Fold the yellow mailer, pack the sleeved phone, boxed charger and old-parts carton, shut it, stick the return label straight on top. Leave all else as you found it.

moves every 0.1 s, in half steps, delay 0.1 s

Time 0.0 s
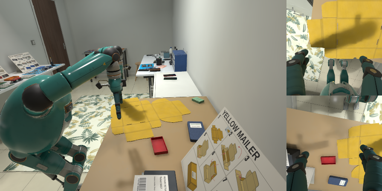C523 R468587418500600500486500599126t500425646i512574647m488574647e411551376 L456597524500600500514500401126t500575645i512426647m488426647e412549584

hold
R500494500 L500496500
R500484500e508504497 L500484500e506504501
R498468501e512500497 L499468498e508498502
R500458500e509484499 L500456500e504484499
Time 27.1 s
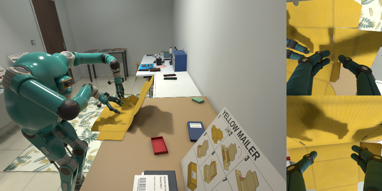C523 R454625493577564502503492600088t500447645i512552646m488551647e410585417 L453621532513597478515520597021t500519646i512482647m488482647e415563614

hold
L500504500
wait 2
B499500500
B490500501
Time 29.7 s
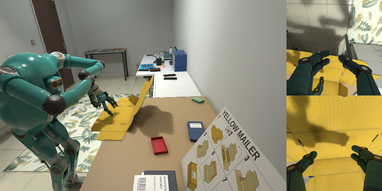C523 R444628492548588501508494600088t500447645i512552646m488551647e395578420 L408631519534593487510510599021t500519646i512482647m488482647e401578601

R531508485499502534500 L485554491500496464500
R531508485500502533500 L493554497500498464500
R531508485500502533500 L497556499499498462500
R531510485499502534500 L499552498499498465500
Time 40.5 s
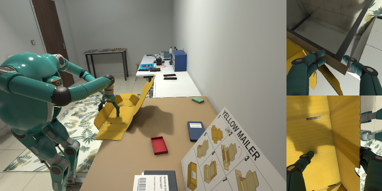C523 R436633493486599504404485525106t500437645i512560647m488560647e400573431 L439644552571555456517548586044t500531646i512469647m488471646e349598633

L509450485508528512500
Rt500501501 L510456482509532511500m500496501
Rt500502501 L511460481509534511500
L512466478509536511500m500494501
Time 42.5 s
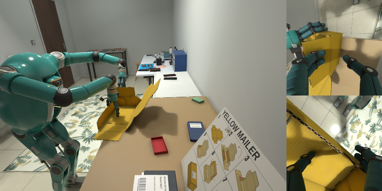C523 R442633500492599514444484581102t500442645i512560647m488561647e399576434 L454614538499577436513563576045t500531646i512470647m488469647e394559619

Rt500501502m500498500 L499498469i500499500
R498524497 L499502469503500501500
Rt500500501m500498500 L500504471504500499500i500497500
L500508471506500498500i500495500
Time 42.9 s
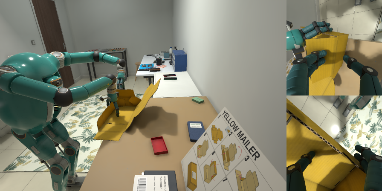C523 R442633500492599513444484582101t500441646i512560647m488560647e399576434 L453614532499578438511562578043t500531646i512474646m488470647e396558616

Rt500499500 L499512469507500500500i500493501
L500516471509498499500
Rt500499500 L501516476509500499500i500491502m500499500
Rt500498500 L501510487504500499500i500491502
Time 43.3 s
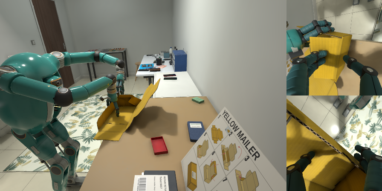C523 R442633500492599514444484582102t500441646i512560647m488559647e399576434 L452616527500581442511558581043t500531646i512473645m488470647e399558613

Rt500498501 L501508494i500491502
Li500492502
Rt500498501
Rt500497500
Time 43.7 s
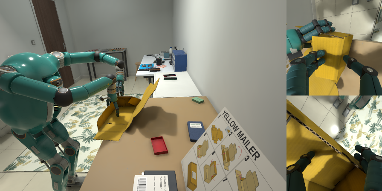C523 R442633500492599514445484582102t500440646i512560647m488559647e399576434 L452616526500582443511557582046t500531646i512468646m488469647e400558612

Rm500500501 Li500496501
R497508495
R494468494t500497500e503484483 Li500497501
R497432488511502502500 Li500499501e502492499
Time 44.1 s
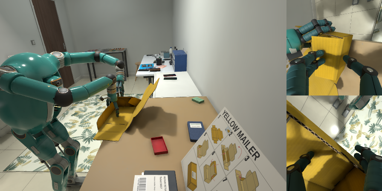C523 R441633500490599514445483582105t500438646i512560647m488560647e399576434 L452617526500582443511557581047t500531646i512465647m488469647e400558612

R507422474517500489500t500501500m500500499 Li500502500
R515444457521498481500 Li500503500
R524470449524498477500 Li500504500
R527482446524498475500 Li500505500
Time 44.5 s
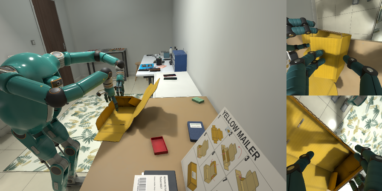C523 R443618493500597526443479579104t500438646i512560647m488559647e398571423 L453616526501582443511557581048t500531646i512464647m488469647e400557612

R525488448524498475500 Li500506499
R525488448524498475500 Li500507499
R527488446524500475500 Li500507499
R528490448524500475500 Li500506499
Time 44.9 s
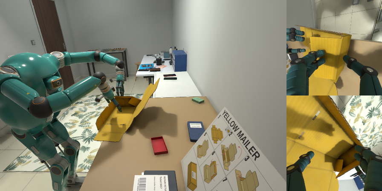C523 R450614482518588543437477574104t500438646i512560647m488560646e389574406 L453616526500582443511557581046t500531646i512468647m488469647e400557612

R527492449523498473500
R525492448523498473500
R527490446523498473500
R530496447522498476500 Li500503500
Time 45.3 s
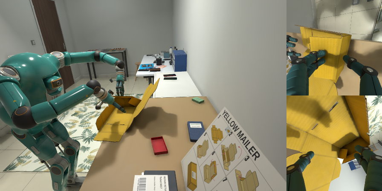C523 R456612471534574558431478569104t500439646i512560647m488560646e378579394 L453616526500582443511557581044t500531646i512470646m488469647e400557612

R539508446521500477500
R545526449517500482500
R549552466 Li500502501
R544568495
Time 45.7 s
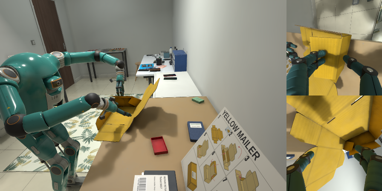C523 R464614460544560567428479566104t500438646i512560647m488560646e370586391 L452616526500582443511557581044t500531646i512471646m488469647e400557612

R530566535 Li500501501
R510548560e518520531 Li500501500
R489518557e506508513
R472496542e495502496
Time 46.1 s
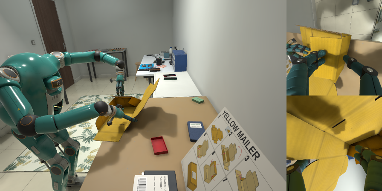C523 R470626467544560567427480566106t500437645i512560647m488560646e375591399 L452616526500582443511557581044t500531646i512471647m488469647e400557612

R465484527t500503500e487496484 Li500499500
R465482516
R466484510
R471488507t500503501 L504506499504502499500i500497501
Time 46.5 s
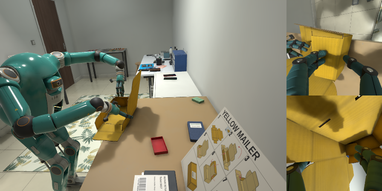C523 R463622472544560567428480566105t500438645i512560647m488560646e373591397 L452617526500582443511557582043t500531646i512472646m488469647e400557612

L511516495509506499500i500496501
L518524491513508498500t500498500i500500501m500501500
L520526487517508496500t500490498i500508499m500508499
L518526488519506497500t500479494i500517496m500516496
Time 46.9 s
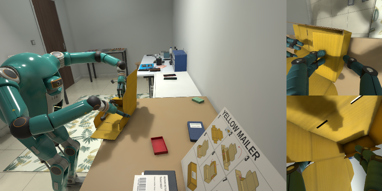C523 R460621473544560567428480566104t500439645i512560647m488560646e371591394 L455620525498586449515551585044t500530646i512470647m488470647e402558608

L511528495521504496500t500472489i500524493m500522493
L505530497524502496500t500504501i500500501m500497501
L499532491527500497500t500511504i500494502m500492503
L497532488529500498500t500516505i500490502m500489503
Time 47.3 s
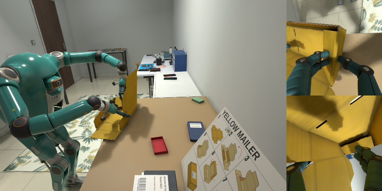C523 R460621472544560567428480566104t500439645i512560647m488560646e371591394 L457624525500593463519536591023t500519643i512479645m488479645e406557601

L497530492532498498500t500511503i500493501m500492502
L499526496533498495500t500504501
L499526496531500496500t500499499m500498500e517486446
L501522497527500497500t500491497i500505499m500506498
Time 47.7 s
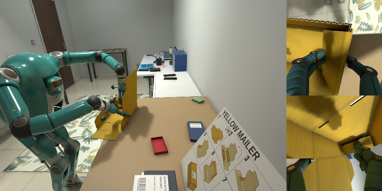C523 R460621473544560567428479566102t500440646i512560647m488560646e371591395 L457631523502599486519513597047t500533647i512469647m488469648e410555591

Rt500499500 L501512502516500499500i500507499m500508499
L501506504507500500500i500507499m500508499
L501502504t500493499i500506499m500506499
L501502504t500493499i500506499m500506499
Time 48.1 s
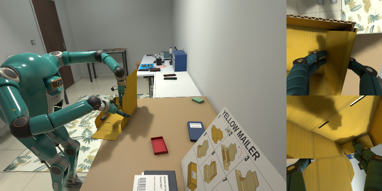C523 R460621473544560567428479566103t500440646i512560647m488560646e371591395 L457633524503600496519503598037t500527645i512474646m488473647e412553584

L501502504t500493499i500506499m500507499
L501502504502500499500t500492498i500507498m500508498
L501502504t500492498i500507498m500508498
Rt500499500 L502500506t500491498i500507498m500508498
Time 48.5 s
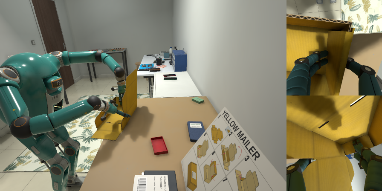C523 R460621473544560567428480566103t500439646i512560647m488560646e371591395 L457633525504600497519502598028t500523644i512478645m488477646e412553585

L502500506t500491498i500507499m500507498
L501500504503500501500t500491498i500507499m500508498
L499500503t500491498i500507499m500509498
Rt500500499 Lt500490497i500508498m500509498
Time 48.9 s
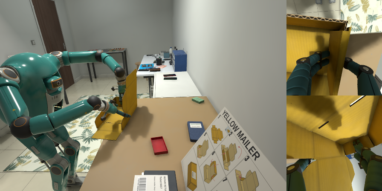C523 R460621473544560567428480566104t500439646i512560647m488560646e371591395 L457633526504600498519501598020t500519644i512482645m488481645e412553585

Lt500489496i500509497m500510497
Lt500487496i500510497m500511497
Li500511497m500512497
Lt500486495m500512496
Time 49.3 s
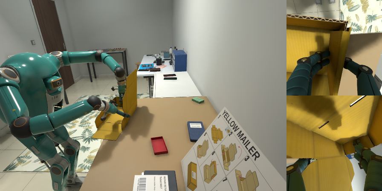C523 R460621473544560567428480566104t500439645i512560647m488560646e371591395 L457633526504600498519501598019t500518644i512483645m488482646e412553585

Rt500500501 Lt500485494i500512496m500513496
Lt500483493i500513495m500514495
hold
Rt500501500 Lt500482493i500513495m500514495
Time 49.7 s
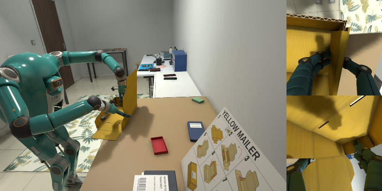C523 R460621473544560567428480566105t500438646i512560647m488560646e371591395 L457633527504600499519501598014t500516644i512485645m488485645e412553585

R498500501 L500500500t500482492i500513495m500514494
Rt500502500
L497502499t500482492i500513495m500514495
Li500512495m500513495
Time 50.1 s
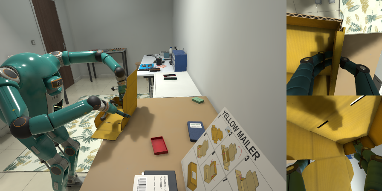C523 R460621473544560567428480566105t500438645i512560647m488560646e371591394 L457633527503600499519501598004t500511643i512490643m488489644e412553585

L499500498t500483492i500513495m500514495
Rt500502501 Lt500482491i500514494m500515494
Lt500480490i500514494
R498492494 Lt500479489i500515493m500516493
R495470477
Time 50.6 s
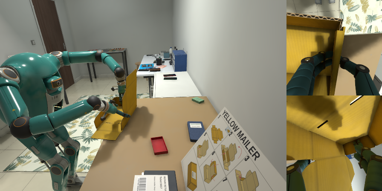C523 R460621473544560567428480566104t500439646i512560647m488560646e371591395 L457633527504600499519501598004t500511643i512491644m488490645e412553585

R487448461 Lt500478488i500517492m500518492
R478438455
R472438454
R472438454
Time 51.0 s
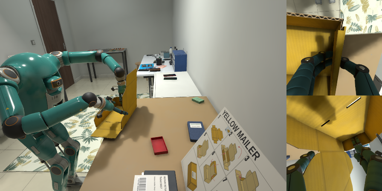C523 R457612466544560567428480566103t500440646i512560647m488560646e368585389 L457633526504600498519501598003t500511643i512491644m488490645e412553585

R476446463505506508500 L497500502502496499500
R487472480517522527500t500500499 L485500503502488499500t500477487m500519491
R497492495527536542500t500499499 L476500504500482500500
R500500500532542549500 L473500506500480500500
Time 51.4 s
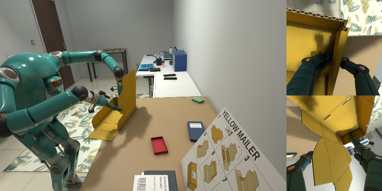C523 R452601458544560567432474568103t500440646i512560647m488560646e363579382 L456633527504600499517500598003t500511643i512492644m488489645e412553586

R500500500532544549500 L476500504500482500500t500485494i500510496m500513495
R500502500532542549500e499490496 Lt500498499i500502499m500502499
R505512490523536542500t500507500i500493500m500493500 Lt500501500i500499500m500498500
R519532459501520531500t500513500i500488500m500488500 L500500500t500502500i500498500m500497500
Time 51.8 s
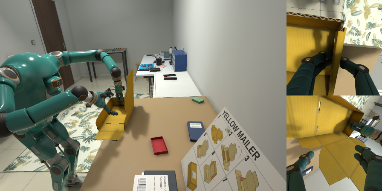C523 R452601458544559567476435573104t500439645i512560647m488560646e363578382 L451633528505600499504500600005t500512644i512491645m488489645e411552589

R528550436484504520500i500488500m500487500 Lt500503500i500497500m500496500
R532556432479498516500t500508500i500488500m500488500 Lt500506500i500493500m500493500
R533558433477498515500t500504500i500488500m500488500 L498490501499502503500t500510501i500489501m500492501
R534556435477498515500t500504500i500488500m500488500 L496464505501504509500t500508501m500493501
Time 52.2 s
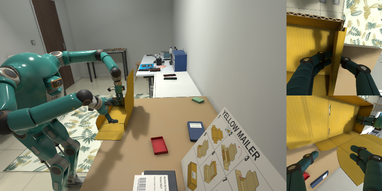C523 R457611446538571560495437578079t500451645i512548646m488547646e366577384 L451633528504600499504500600013t500515644i512487645m488485645e411552589

R529546445480500513500t500506500i500488500m500488500 L497442507502506511500m500495501
R515524471488500508500t500508500i500488500m500488500 L499434506500504507500i500497501
Rt500509500i500488500m500488500 L499436510501502504500e495462510
Rt500512500i500488500m500488500 L499444520
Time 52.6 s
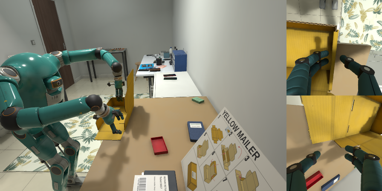C523 R462620435530581550499448585059t500457645i512534647m488533647e372576388 L451623529499600500507500600028t500523645i512478646m488478646e411547590

R500500500t500512500i500488500m500488500 L501462523t500501500
R500500500t500512500i500495500m500495500 L503492515500500500500
Rt500512500i500495500m500495500 L501516504
Rt500503500i500498500m500498500 L500528500
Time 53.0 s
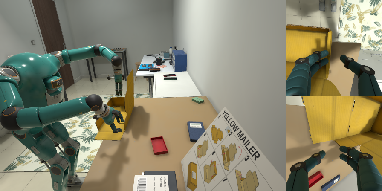C523 R462620435530581550499448585033t500470645i512521647m488520647e372576388 L451615533498600500508500600029t500524645i512477646m488477646e409543593

Rt500508497i500490497m500490497 L500526500
Rt500505500i500498500m500499500 L500528500
Rt500510497i500494498m500494498 L499532503m500497502
Rt500498501i500503501m500504501 L500530507m500495503
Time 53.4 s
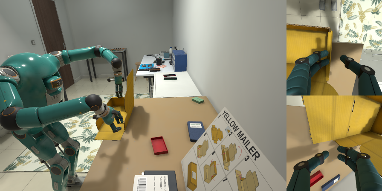C523 R462620435530581550499448585018t500479644i512515645m488514645e372576388 L451618532499600499508501600028t500524645i512477646m488481644e410545593

Rt500501500i500499500m500499500 L501528509m500492505
Rt500498502i500504501m500504501 Lm500490506
Lm500489507
Lm500487508
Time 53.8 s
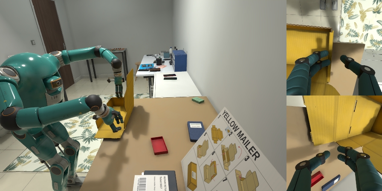C523 R462621435530581550499448585017t500481644i512516646m488516646e372576388 L451619531499600498509502600027t500524645i512477646m488483642e410545593

Lm500486508
R507498500 Lm500485508
R510496501 Lm500485508
Lm500484508
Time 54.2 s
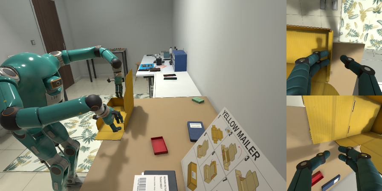C523 R462620435530581550499448585020t500481645i512518646m488518646e373576388 L450618531499600498509502600028t500524645i512477646m488481644e409545593

Lm500483507
Lm500482507
Lm500481507
L501526504t500504500i500495500m500476506
L503500493t500513500i500487500m500465503
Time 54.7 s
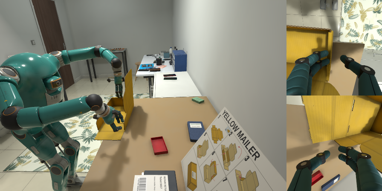C523 R462620435530581550499448585020t500481645i512518646m488518646e373576388 L451618532500600498508502600028t500524645i512477646m488481646e409545593

L507476474505500504500t500514500i500485500m500459501
L514474441503502501500i500489500m500478498e517486441
L516486418m500505497e520494420
L515512414501502502500m500515498e519514411
